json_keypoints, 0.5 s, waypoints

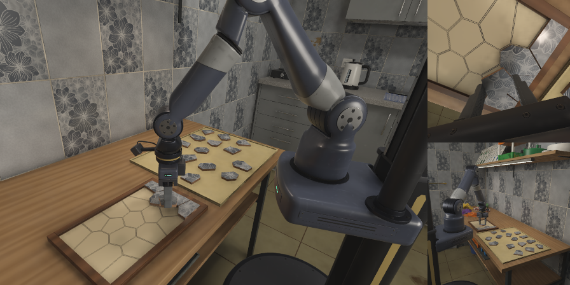R 473 136 54, 0 0 -100, 35 -94 0, 51. Base. Camera 277 659 479, 14 -90 -41, -98 -19 8
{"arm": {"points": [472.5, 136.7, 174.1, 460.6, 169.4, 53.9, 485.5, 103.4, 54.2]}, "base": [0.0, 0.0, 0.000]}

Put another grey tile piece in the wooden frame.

{"arm": {"points": [468.4, 144.4, 166.4, 456.3, 173.7, 46.3, 481.2, 114.1, 46.6]}, "base": [-0.2, 0.4, 0.000]}
